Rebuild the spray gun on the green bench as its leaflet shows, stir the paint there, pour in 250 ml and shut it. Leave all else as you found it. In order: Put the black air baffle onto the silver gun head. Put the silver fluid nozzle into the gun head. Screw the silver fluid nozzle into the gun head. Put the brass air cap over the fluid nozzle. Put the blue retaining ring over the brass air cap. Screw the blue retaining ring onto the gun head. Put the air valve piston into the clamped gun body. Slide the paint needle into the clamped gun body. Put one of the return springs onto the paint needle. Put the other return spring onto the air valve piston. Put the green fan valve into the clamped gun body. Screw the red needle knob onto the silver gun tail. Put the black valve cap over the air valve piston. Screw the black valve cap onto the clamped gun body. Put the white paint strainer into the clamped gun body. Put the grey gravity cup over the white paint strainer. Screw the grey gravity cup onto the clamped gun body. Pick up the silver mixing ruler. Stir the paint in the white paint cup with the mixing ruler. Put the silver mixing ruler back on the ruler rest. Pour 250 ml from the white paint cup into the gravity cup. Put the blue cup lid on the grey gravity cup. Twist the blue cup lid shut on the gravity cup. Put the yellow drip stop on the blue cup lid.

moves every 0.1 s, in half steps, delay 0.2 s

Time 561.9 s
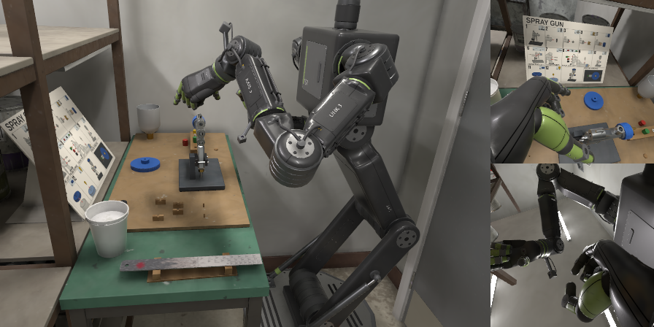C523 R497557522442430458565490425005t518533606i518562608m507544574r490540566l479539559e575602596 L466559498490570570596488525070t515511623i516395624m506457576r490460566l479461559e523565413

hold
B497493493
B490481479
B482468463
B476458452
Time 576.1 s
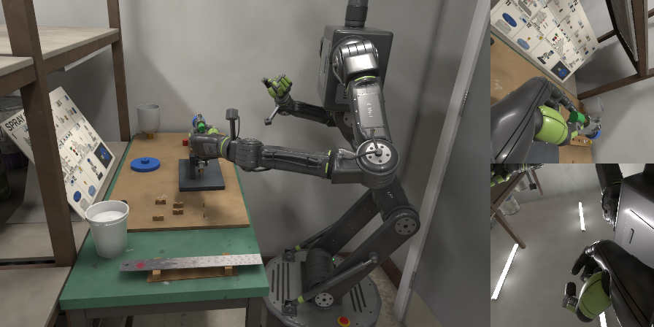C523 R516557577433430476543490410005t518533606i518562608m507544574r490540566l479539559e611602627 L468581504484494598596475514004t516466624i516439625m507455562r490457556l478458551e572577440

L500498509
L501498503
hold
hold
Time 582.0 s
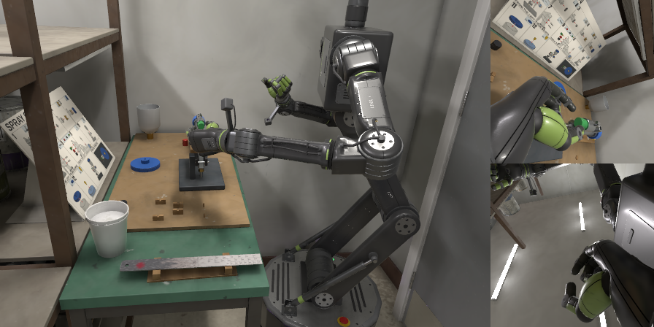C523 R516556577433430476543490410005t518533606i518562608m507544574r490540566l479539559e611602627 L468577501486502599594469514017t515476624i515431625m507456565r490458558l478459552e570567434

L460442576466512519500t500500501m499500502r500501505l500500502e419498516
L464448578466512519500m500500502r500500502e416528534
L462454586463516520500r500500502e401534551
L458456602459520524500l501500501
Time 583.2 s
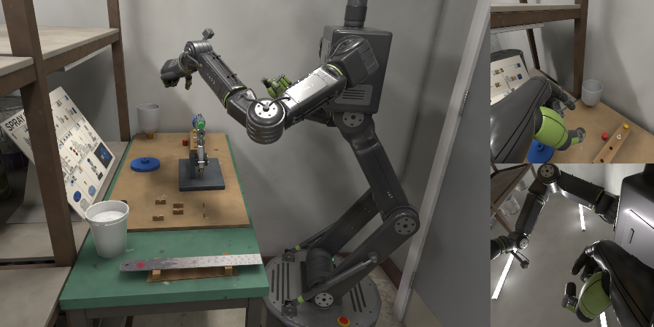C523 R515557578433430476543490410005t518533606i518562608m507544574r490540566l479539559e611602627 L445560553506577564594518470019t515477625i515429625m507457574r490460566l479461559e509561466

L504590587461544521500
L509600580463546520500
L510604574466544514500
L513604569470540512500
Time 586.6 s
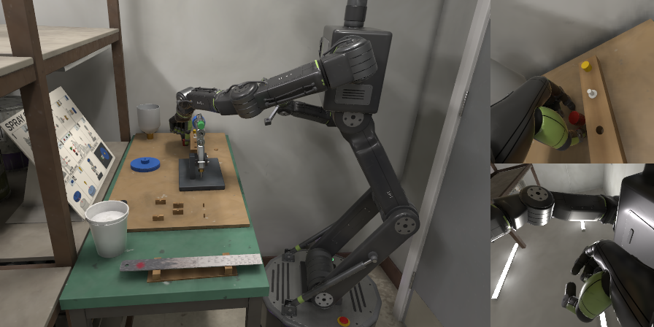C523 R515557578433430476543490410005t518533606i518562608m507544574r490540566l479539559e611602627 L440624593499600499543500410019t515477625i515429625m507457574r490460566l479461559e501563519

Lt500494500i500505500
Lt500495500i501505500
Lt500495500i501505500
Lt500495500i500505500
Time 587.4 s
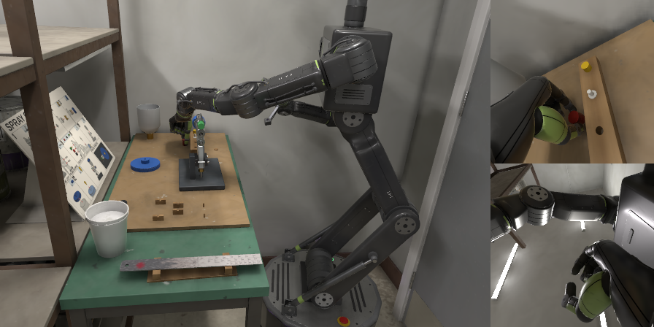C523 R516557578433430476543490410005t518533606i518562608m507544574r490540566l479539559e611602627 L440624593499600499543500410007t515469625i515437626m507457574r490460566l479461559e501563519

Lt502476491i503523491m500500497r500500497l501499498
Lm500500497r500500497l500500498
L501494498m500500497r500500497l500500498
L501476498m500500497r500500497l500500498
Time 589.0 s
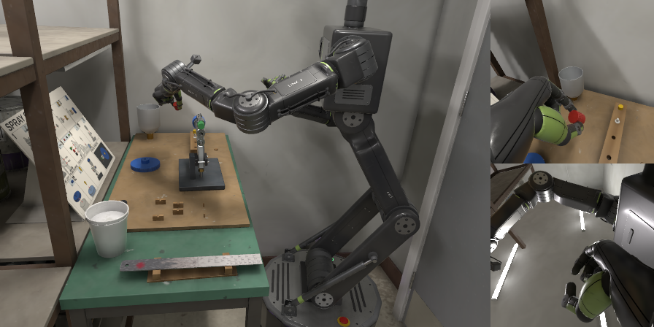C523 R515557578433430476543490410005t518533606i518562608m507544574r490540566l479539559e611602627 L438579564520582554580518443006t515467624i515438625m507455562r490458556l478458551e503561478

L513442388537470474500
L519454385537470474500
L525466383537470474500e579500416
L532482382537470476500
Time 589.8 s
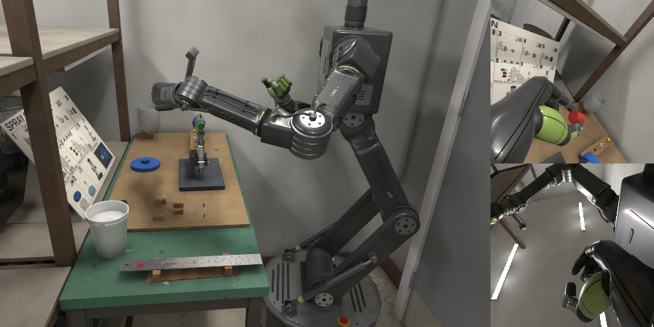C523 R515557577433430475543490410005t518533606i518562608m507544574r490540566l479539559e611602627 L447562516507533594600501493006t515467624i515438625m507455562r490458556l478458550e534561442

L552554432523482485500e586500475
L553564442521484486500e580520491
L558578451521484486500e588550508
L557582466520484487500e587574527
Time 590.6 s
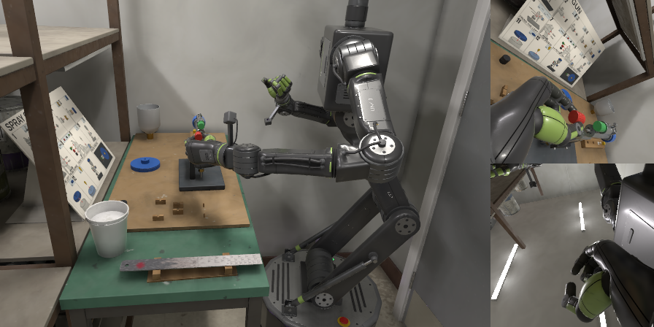C523 R516556577433430475543491410005t518533606i518562608m507544574r490540566l479539559e611602627 L468586494484502599596477516006t515467624i515438625m507455562r490458556l478458550e572571436

L496502518e495502502
L499500506500500500500e497500501
hold
hold
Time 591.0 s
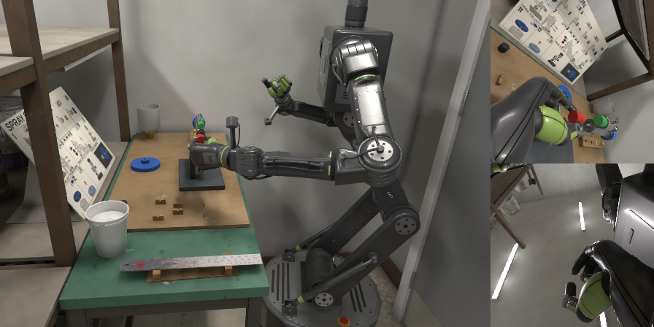C523 R516557577433430476543490410005t518533606i518562608m507544574r490540566l479539559e611602627 L468588499482500598595475518006t515467624i515437625m507455562r490457556l478458550e573575439

L500498504
L501498507
L501500512
L503500513
L503500513
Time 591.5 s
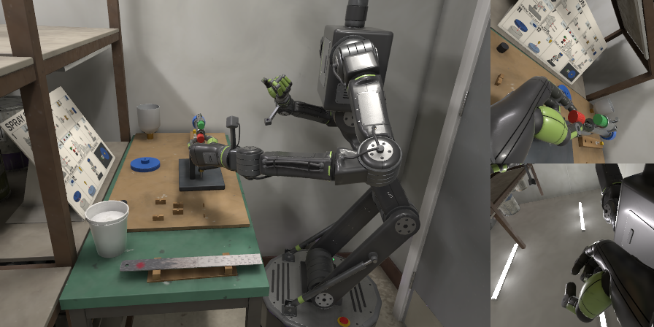C523 R516557577433430476543490410005t518533606i518562608m507544574r490540566l479539559e611602627 L468588500482500598595476517006t515467624i515437625m507455562r490457556l478458550e573575439

L501500512
L500500513
L500498513
L498498513
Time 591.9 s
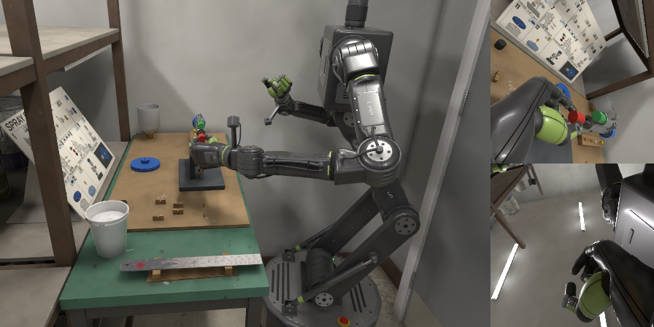C523 R516557577433430476543490410005t518533606i518562608m507544574r490540566l479539559e611602627 L469588502482500598595476517006t515467624i515437625m507455562r490457556l478458550e573575439

L498498513
L498498513
L498498513
L497498510
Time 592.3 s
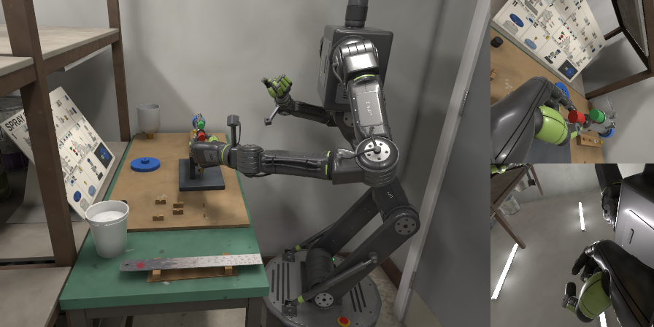C523 R516557577433430476543490410005t518533606i518562608m507544574r490540566l479539559e611602627 L468588504482500598595476517006t515467624i515437625m507455562r490457556l478458550e572575439

L499498506
L499500506
hold
L500498504
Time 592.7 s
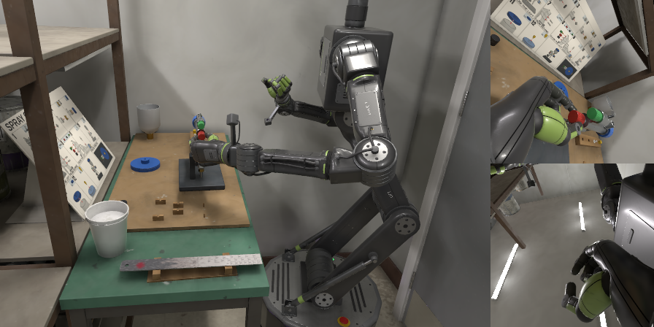C523 R516557577433430476543490410005t518533606i518562608m507544574r490540566l479539559e611602627 L468588506482500598595476517006t515467624i515437625m507455562r490457556l478458550e571575439

L499498506
hold
L499498506
hold
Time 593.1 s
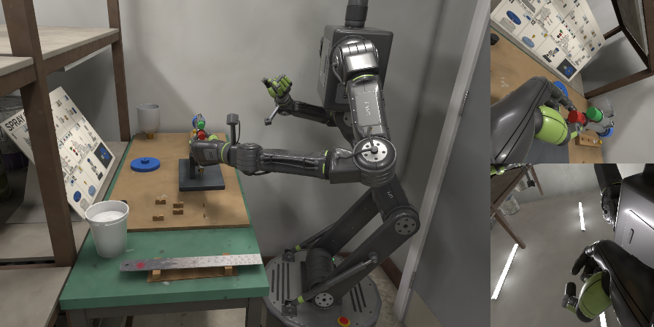C523 R516557577433430476543490410005t518533606i518562608m507544574r490540566l479539559e611602627 L468588507482500598595476517006t515467624i515437625m507455562r490457556l478458550e571575439

L499498506
L498498508
hold
L499498506
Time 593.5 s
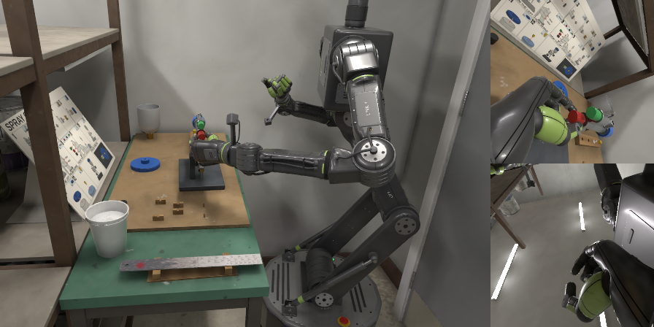C523 R516557577433430476543490410005t518533606i518562608m507544574r490540566l479539559e611602627 L468588507482500598595476517006t514467624i515437625m507455562r490457556l478458550e571575439

L501498507
hold
L500498509
L501498503
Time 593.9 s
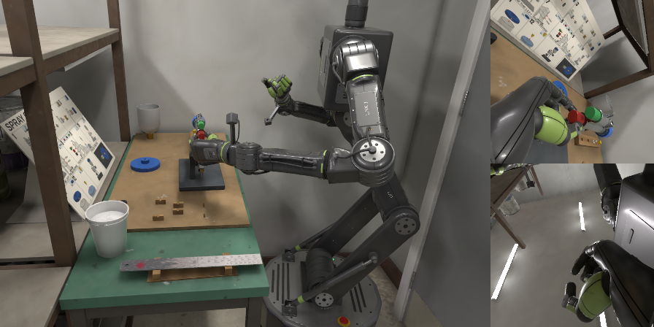C523 R516557577433430476543490410005t518533606i518562608m507544574r490540566l479539559e611602627 L468588508482500598595476517006t514467624i515437625m507455562r490457556l478458550e570575439

hold
hold
hold
hold
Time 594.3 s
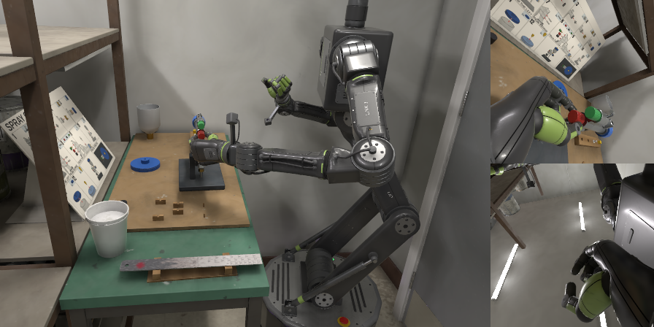C523 R516557577433430476543490410005t518533606i518562608m507544574r490540566l479539559e611602627 L468588508482500598595476517006t514467624i515437625m507455562r490457556l478458550e570575439

hold
L500500504499500506500
L501500503497500519500
L503500504497500530500
L503502504495500533500t502479492
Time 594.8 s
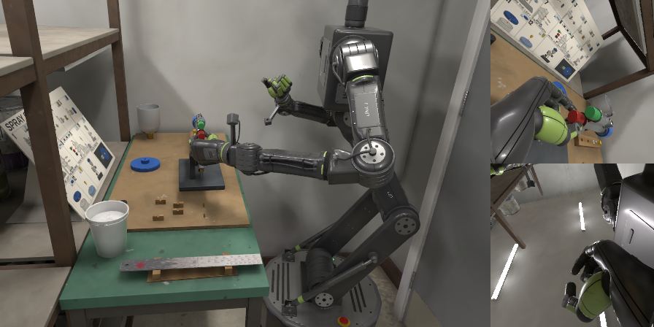C523 R516557577433430476543490410005t518533606i518562608m507544574r490540566l479539559e611602627 L468588508482500598596479517006t514467624i515437625m507455562r490457556l478458550e571576440

L504502502496500527500
hold
L503500499
hold
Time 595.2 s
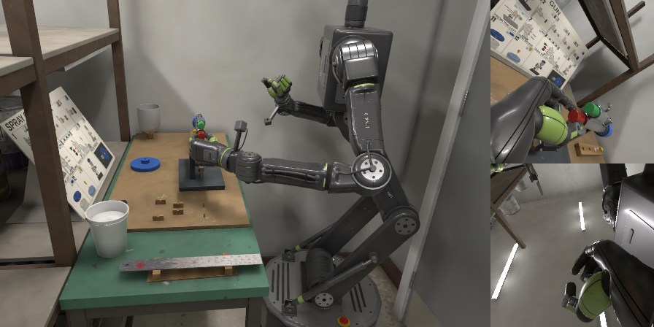C523 R516557577433430476543490410005t518533606i518562608m507544574r490540566l479539559e611602627 L468588508482499598598500518005t516466624i515437626m507455562r490457556l478458550e574589451

L501498503
hold
hold
hold
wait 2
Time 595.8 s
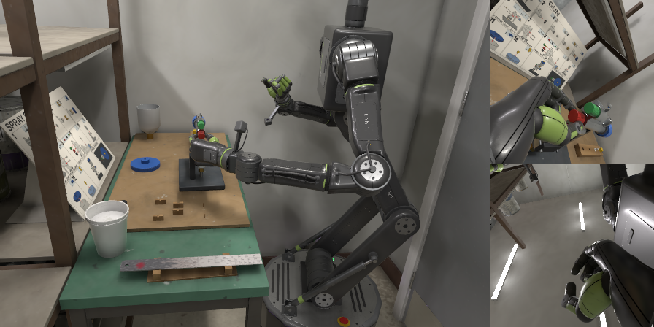C523 R516557577433430476543490410005t518533606i518562608m507544574r490540566l479539559e611602627 L468588508482499598598500518006t516466624i515437626m507455562r490457556l478458550e574589452

L504500502t500492498i501508498m500500501
Lt500501500i500499500m500500502r500500501l500500501
Lt500505500i500496500r500501502l500501502
Lm500500502r500501503
Lt501503500m500501502l501501502
Lm500501502r500500502
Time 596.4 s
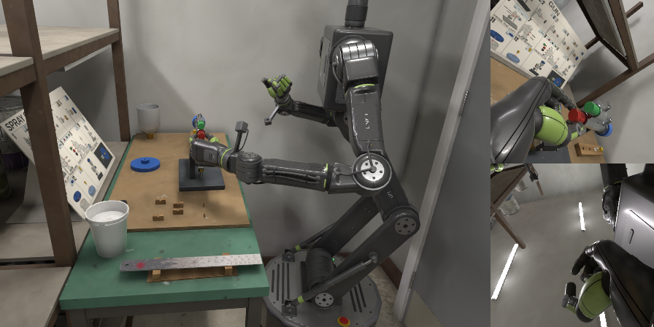C523 R516557577433430476543490410005t518533606i518562608m507544574r490540566l479539559e611602627 L468588508482499598598500518010t516469624i515433626m507455564r490457558l478459552e575589452

Lm500500502l501500502
Lt501497500i500503500r500500501
Lt501492499i501508499m500500502r500500501
Lt500488498i501513498
Lt498489497i502514497r500500501
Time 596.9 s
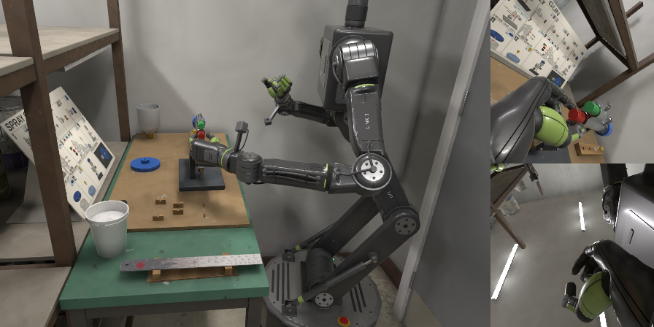C523 R516557577433430476543490410005t518533606i518562608m507544574r490540566l479539559e611602627 L468588508482499598598500518010t517469624i515433626m507455567r490458560l479459554e575589452

hold
Lt497490497
Lt497490497i503513496l500500501
Lt496489497i504513496
Lt496488497i505514496m500500501
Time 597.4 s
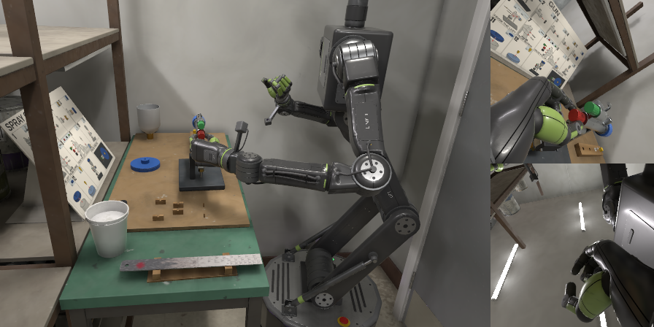C523 R516557577433430476543490410005t518533606i518562608m507544574r490540566l479539559e611602627 L468588508482499598598500518005t516466624i515435626m507456568r490458561l479459555e575589452

Lt497488498i505514497
Lt498487498i503515497r500500501
Li501515496
Lt497498500i502505499
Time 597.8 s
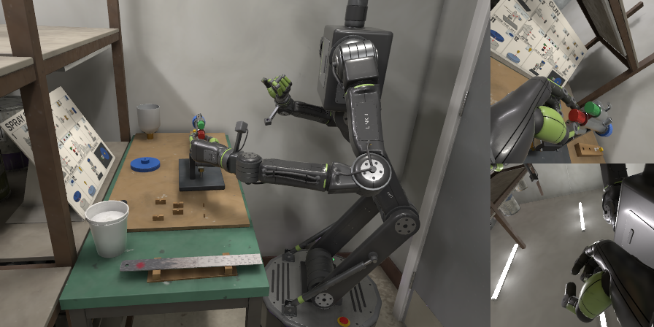C523 R516557577433430476543490410005t518533606i518562608m507544574r490540566l479539559e611602627 L468588508482499598598500518003t509464624i522436626m507456569r490458561l479459556e575589452

Lt496501500i502502499
Lt495503500i503501499
Lt498504500i501499499
Lt504507500i496496499
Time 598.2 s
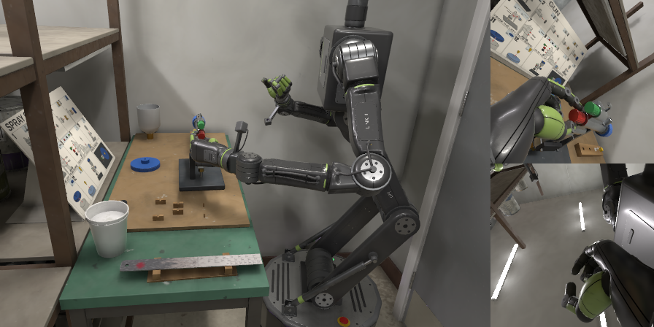C523 R516557577433430476543490410005t518533606i518562608m507544574r490540566l479539559e611602627 L468588508482499598598500518000t503461624i527438627m507456569r490458562l479459556e575589452

Lt511507500i490495500
Lt514506500i487496500
Lt511502500i491500500
Lt506496499i496505499
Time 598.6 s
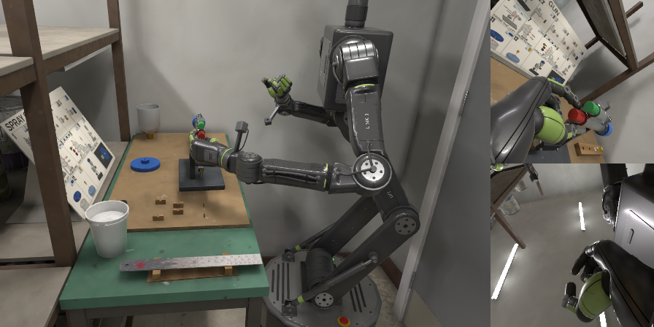C523 R516557577433430476543490410005t518533606i518562608m507544574r490540566l479539559e611602627 L468588508482499598598500518006t504466624i526435626m507456569r490458562l479459556e575589452

Lt502490498i500511498
Lt500487497i501514497
Lt498490498
Lt497491498i502512497
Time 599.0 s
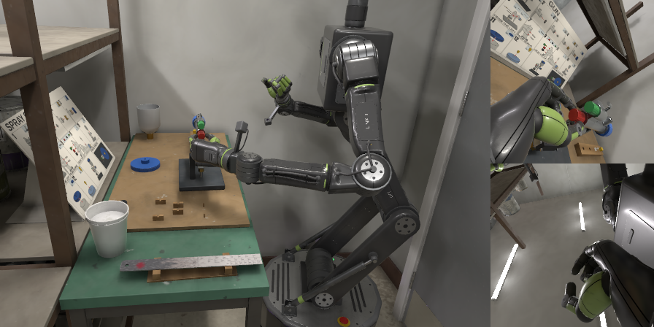C523 R516557577433430476543490410005t518533606i518562608m507544574r490540566l479539559e611602627 L468588508482499598598500518007t517467623i515434626m507456569r490458562l479459556e575589452

Lt497490498i503513497
Lt496490497i504513497
Lt496489497i505514496
Lt497488497i505514496
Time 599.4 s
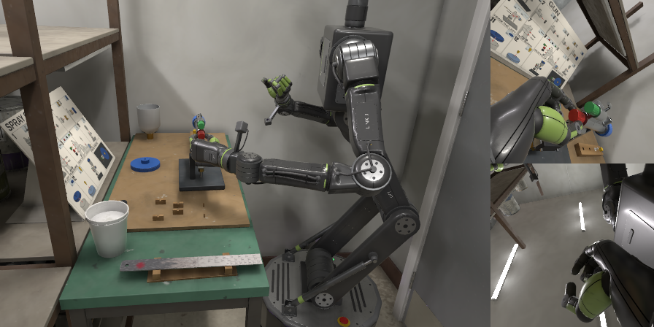C523 R516557577433430476543490410005t518533606i518562608m507544574r490540566l479539559e611602627 L468588508482499598598500518005t515465624i515435626m507456569r490458562l479459556e575589452

Lt498488498i503515496
Lt500488498i502515496
Lt501488498
Lt496500500i502504499
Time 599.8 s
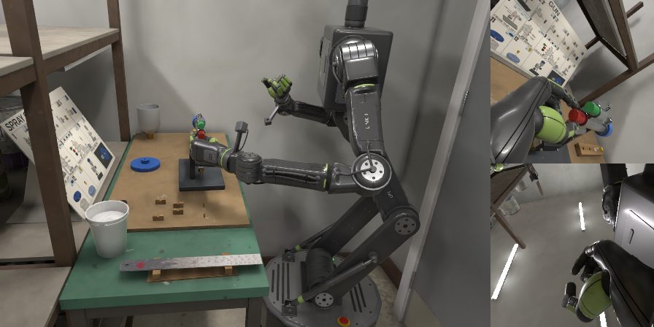C523 R516557577433430476543490410005t518533606i518562608m507544574r490540566l479539559e611602627 L468588508482499598598500518002t508463624i523436626m507456569r490458562l479459556e575589452

Lt495503500i503501499
Lt496504500i502500499
Lt501506500i498497500
Lt508507500i492495500
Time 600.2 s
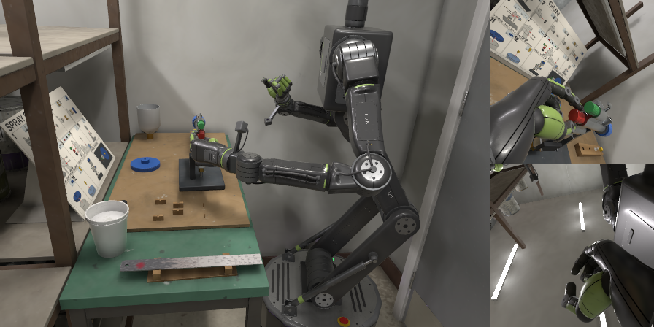C523 R516557577433430476543490410005t518533606i518562608m507544574r490540566l479539559e611602627 L468588508482499598598500518000t503462624i528438626m507456569r490458562l479459556e575589452

Lt513507500i487495500
Lt513504500i489497500
Lt508498499i494503499
Lt503492499i499509499
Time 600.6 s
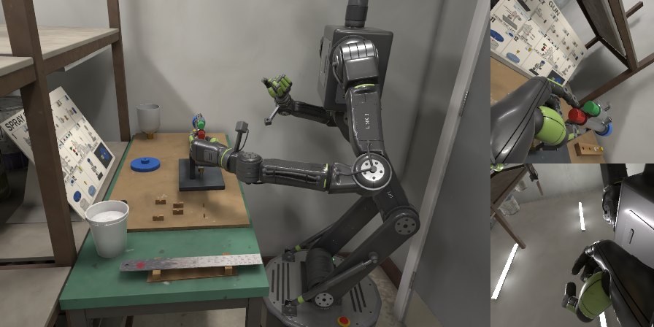C523 R516557577433430476543490410005t518533606i518562608m507544574r490540566l479539559e611602627 L468588508482499598598500518008t507468624i524434626m507456569r490458562l479459556e575589452

Lt501488498i501513498
Lt498490498i502513497
hold
Lt497490498i503512497
